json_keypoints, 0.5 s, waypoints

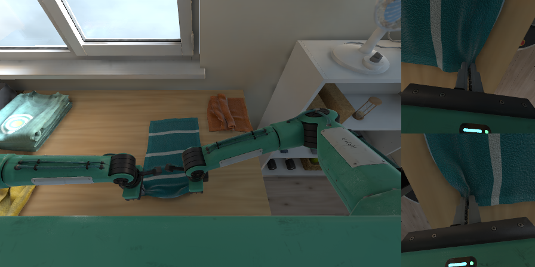R 354 18 772, -3 -1 -100, 100 5 -3, 4. L 331 234 773, -3 0 -100, -100 -6 3, 4. Base. Head 0 54. Camera 127 2 1455, 58 0 -81, 0 -100 0
{"right": {"points": [357.1, 18.6, 892.4, 342.0, 16.9, 772.7, 366.1, 18.2, 772.1]}, "left": {"points": [334.3, 233.9, 893.2, 319.3, 233.0, 773.5, 343.2, 234.6, 772.9]}, "base": [0.0, 0.0, 0.000], "head": [0.000, 0.948]}

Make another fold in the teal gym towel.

{"right": {"points": [485.0, 24.9, 951.9, 437.0, 20.9, 841.6, 455.9, 22.0, 835.1]}, "left": {"points": [461.8, 239.7, 951.9, 414.0, 238.1, 841.3, 433.0, 239.2, 835.0]}, "base": [0.1, -0.2, 0.000]}
